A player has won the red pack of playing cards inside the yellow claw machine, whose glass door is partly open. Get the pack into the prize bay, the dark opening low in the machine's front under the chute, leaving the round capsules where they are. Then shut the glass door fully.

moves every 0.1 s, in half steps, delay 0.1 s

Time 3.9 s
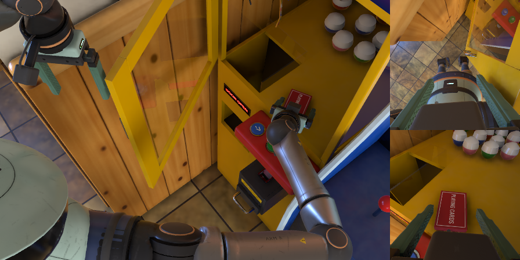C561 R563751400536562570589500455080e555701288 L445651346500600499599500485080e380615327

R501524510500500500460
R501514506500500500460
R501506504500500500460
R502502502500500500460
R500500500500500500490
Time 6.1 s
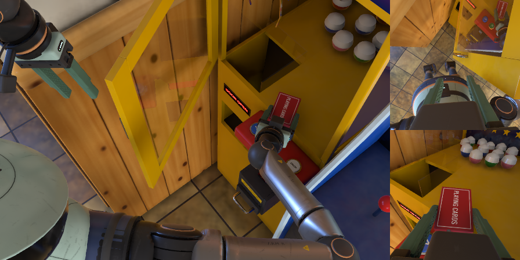C561 R550747391536547580591499460063e556697282 L445651345522597502596478483038e366616330

R403510472528490487500 L498496498503504474466
R400514475526492489500e481566506 L498496498503502474500
R400516479524492489500e475574509 L499496496503502474500
R402514480521492491500 L499496496503504474500
R402516476517492492500 L498496498503504474500
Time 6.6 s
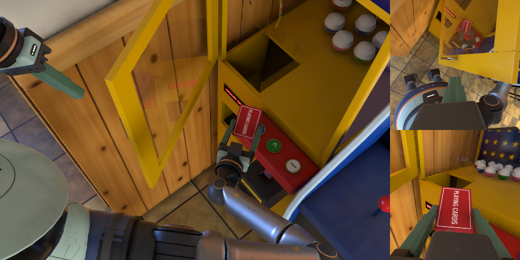C561 R523751384533523592594498467063e552710281 L444650345545589504588456479000e351619332

R407516472513492494500 L498496498503504474500
R417512469508492497500 L499496496503502474500
R439508472506494499500 L499496496503502474500
R460506479 L499494496505504474500
R479504487 L498496498503504478500
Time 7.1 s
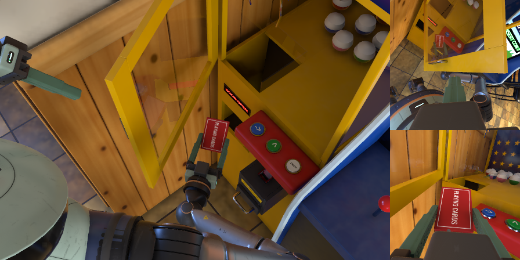C561 R502754376528513595596498472063e542728280 L444649344568574505572436474000e335627334

L498496498502502486500
R500500500500498500500 L500498500501500494500
L500500500500500498500
hold
hold
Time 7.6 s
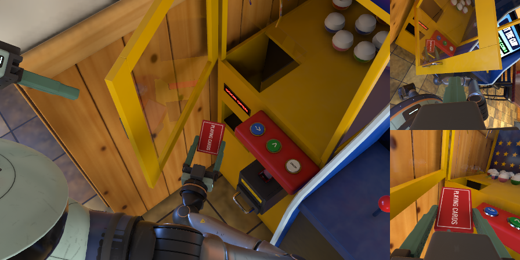C561 R501754375527513595596498473063e542728279 L444648343572569505567431473000e332629334

hold
R502504500 L500504500
R502510500e501510506 L500510500e500510496
R500520500e501520506 L500520500e501520494
R500526500e502530502 L500526498e500528498
R500532500e500534500 L500532500e500534500
